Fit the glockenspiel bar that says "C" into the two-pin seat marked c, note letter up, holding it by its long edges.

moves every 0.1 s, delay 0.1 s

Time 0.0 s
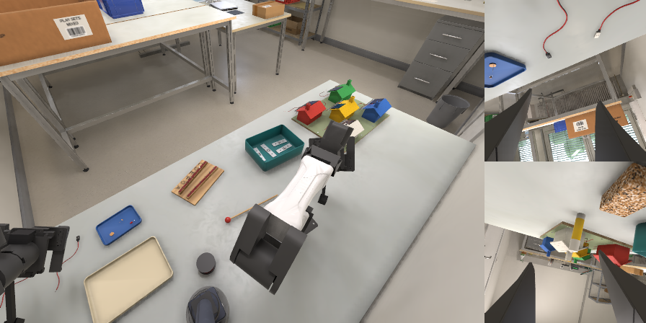C549 R578636363549557565413533537075 L380637289465569563408463489075

hold
R494500501499500505500
R485499503497501513500
R477497505496503520500
R470493506495505526500
R465490509494507530500
R461491509493509532500
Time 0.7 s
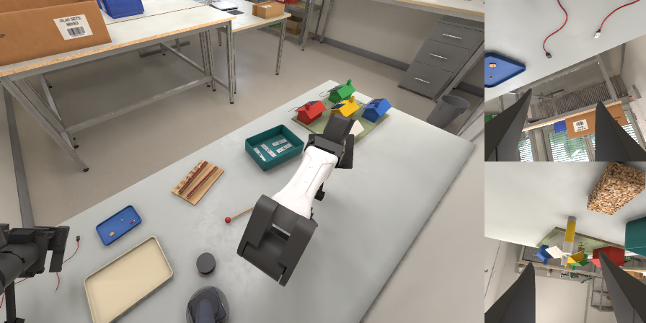C549 R574635365542566563410522537075 L380637289465569563408463489075

R458491510490511533500
R456489511489512533500
R456487513488513532500
R456488513487515531500
R455490512485516530500
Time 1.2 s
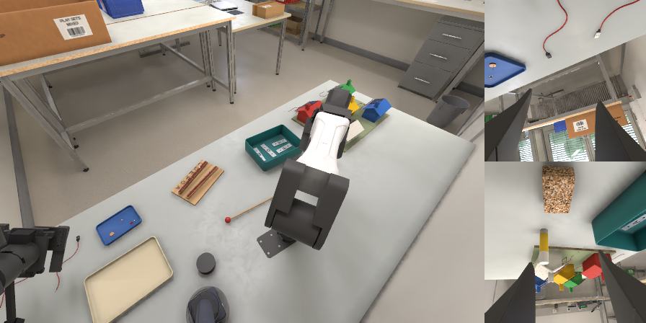C549 R562631371523583552410497544075 L380637289465569563408463489075

R455493511483517529500
R455495511481518527500
R456496511480519526500
R456498512479519523500
R457500511478520521500
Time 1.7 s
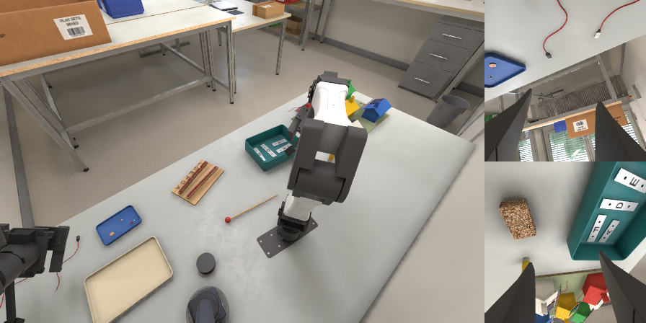C549 R550629378504594533421482559075 L380637289465569563408463489075

R458501511477520519500
R459501511476521517500
R461502512476520514500
R462503513476519512500
R464504514478517509500
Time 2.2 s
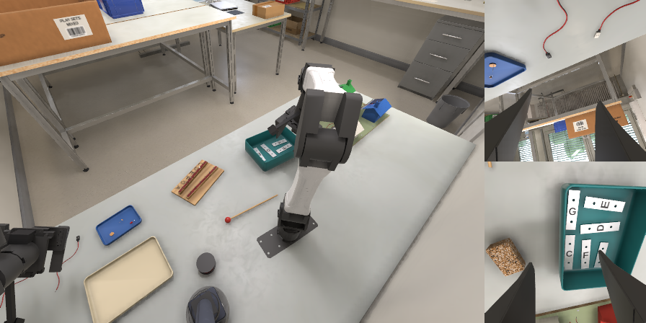C549 R537631384491599509437487576075 L380637289465569563408463489075

R468506514480514507500
R473505513484511505500
R479504512
R485501508493505503500
R490499505
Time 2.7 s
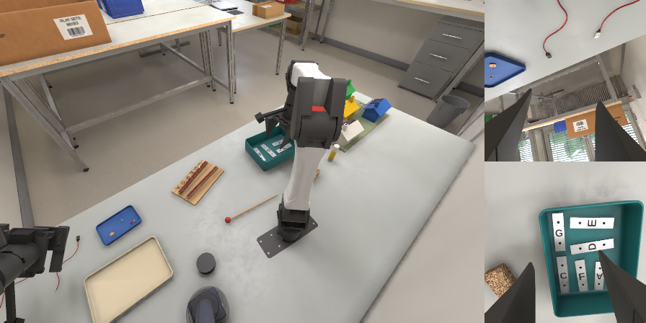C549 R529634389485599492446499584075 L380637289465569563408463489075

hold
hold
R497499502499502500483
R509503505502503494500
R523507509506505487471
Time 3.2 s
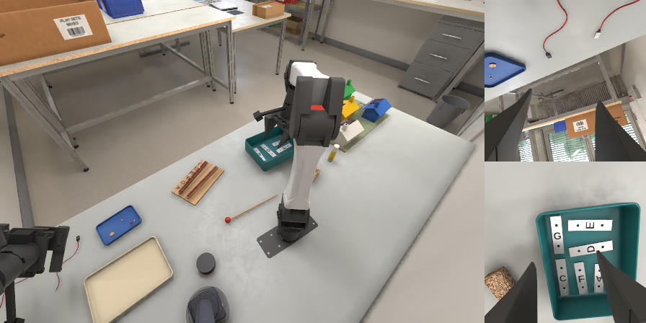C549 R528634389485598490448500585060 L380637289465569563408463489075

R536511514508506479500
R545516519510507474483
R546525522510508471500
R542534523509507471500
R533543518506506475500
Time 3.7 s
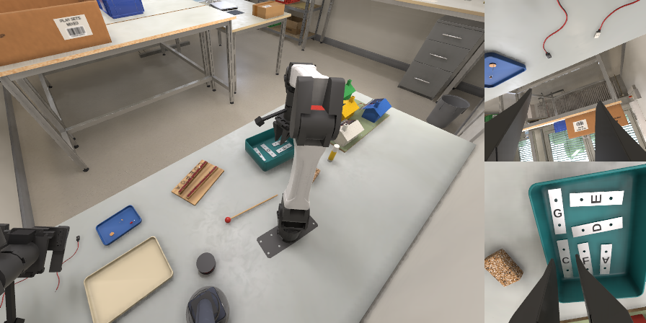C549 R537639393504600496452506587025 L380637289465569563408463489075

R522549512503504481500
R513550505499503487500
R506548499496501491500
R503540497496501494500
R501529497496501496500
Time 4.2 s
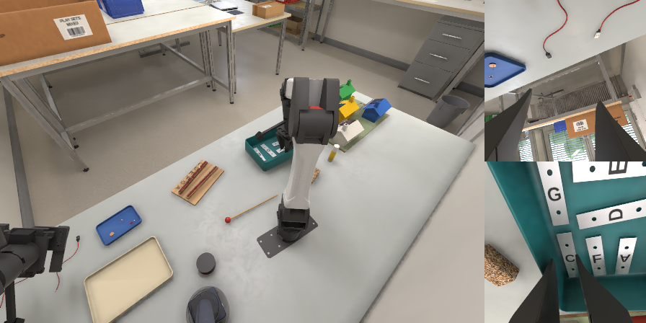C549 R543653394521598495456514589025 L380637289465569563408463489075

R501519499
R501512501499501497500
hold
hold
R502514499498498498500
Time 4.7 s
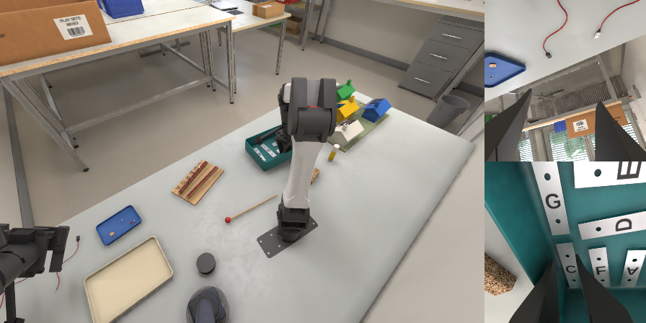C549 R543657394523597494456516589025 L380637289465569563408463489075

R504518499497496498500
R504522498495496498500
R504524496494496498500
R503520495
hold
hold
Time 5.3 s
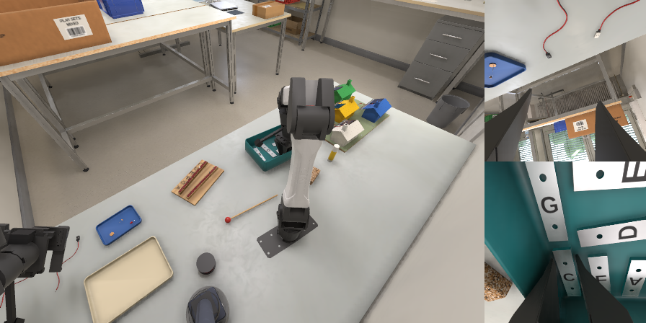C549 R543660394523597492455518588025 L380637289465569563408463489075

R503501493
R503492490498498498500
R503489490499498498500
R503488491
R503488492
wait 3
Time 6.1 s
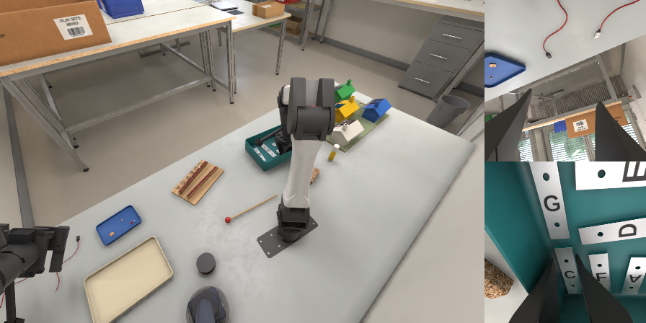C549 R543659394523597492455518587025 L380637289465569563408463489075

R503503496499500497500
R503511499499502497500
R503515500498502497500
R503517499
hold
hold
R502512496497501498500
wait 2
R500505502503500502500
R498500507509498506500
R497499511513498509500
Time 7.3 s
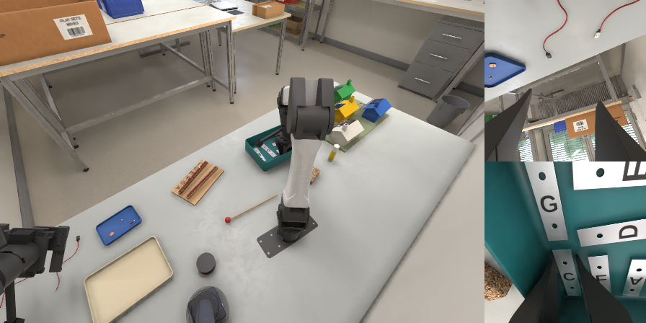C549 R544660394524597492456518588025 L380637289465569563408463489075

R495498514516498510500
R496499511514499509500
R497499506
R497498503
R498498501505499503500
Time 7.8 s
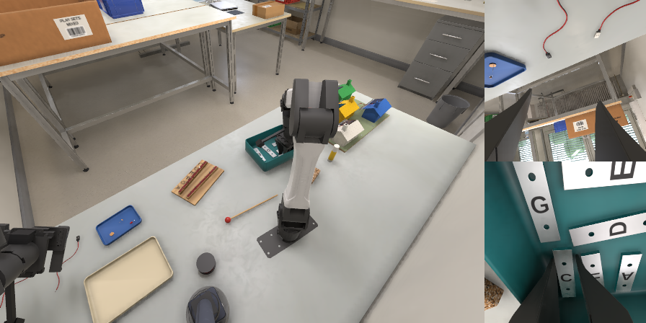C549 R543661396517599503455505589025 L380637289465569563408463489075

hold
R499498500503499502487
hold
hold
hold
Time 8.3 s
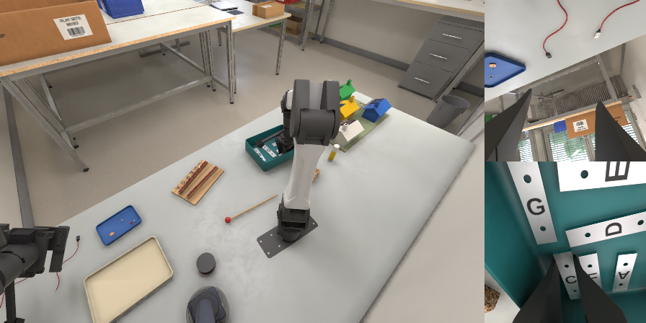C549 R543661397515599506454502589019 L380637289465569563408463489075

hold
hold
R494479498500500502490
R489459497499501502500
R485438499499500502500
R483421504501498501500
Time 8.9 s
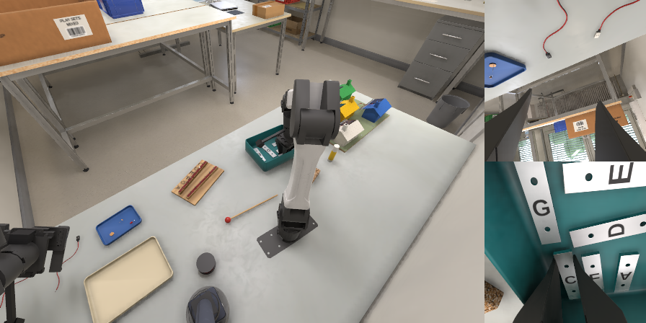C549 R542659395514599503454504589019 L380637289465569563408463489075

R480425504504491501500
R477441497503483501500
R474465487500477501500
R472483483498471500500
R469491484499468500500
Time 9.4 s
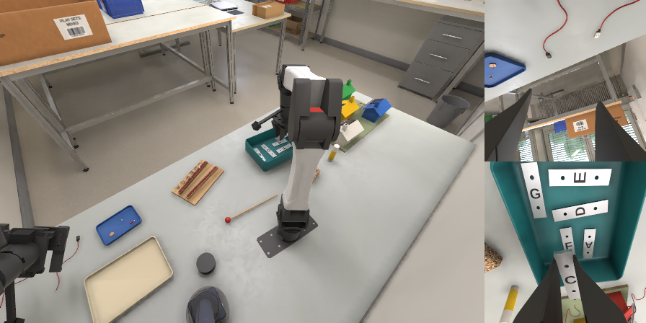C549 R535640398514599510444499583019 L380637289465569563408463489075

R468493487501466501500
R467493486502466501500
R468495485502466501500
R467498485502466501500
R466499486503465501500
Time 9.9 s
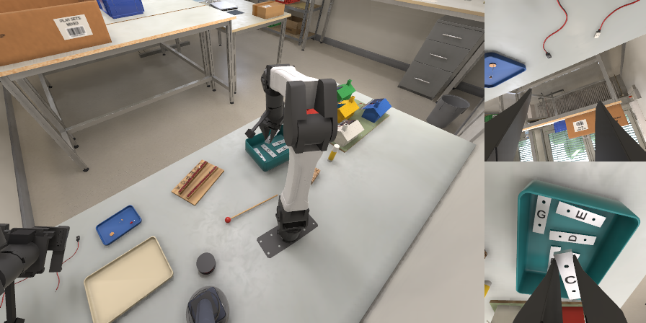C549 R525639394510599513418501558019 L380637289465569563408463489075

R465499486503465502500
R465498487503465502500
R465497487503466502500
R465497487503466502500
R466497486503466502500
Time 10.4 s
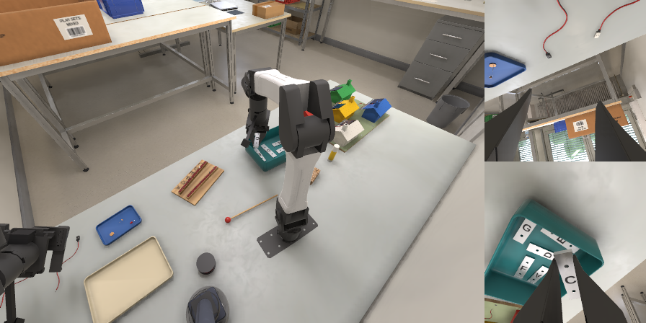C549 R513639389505599516403501524019 L380637289465569563408463489075

R466497487503466502500
R465499490502467502500
R464501494502467502500
R464501495502468502500
R464500495502468502500
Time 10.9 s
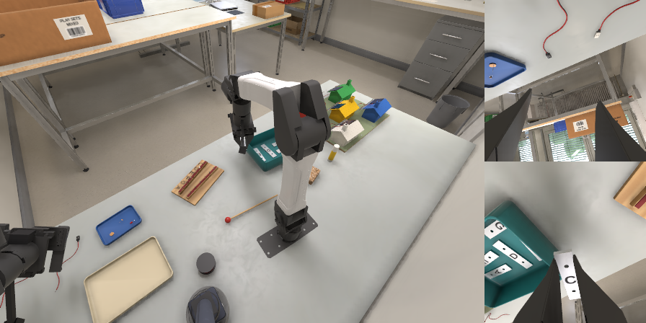C549 R501639384499599517401501488019 L380637289465569563408463489075

R464501495502468502500
R463500495502468503500
R462500495502468503500
R462500495502468503500
R461501496502468504500
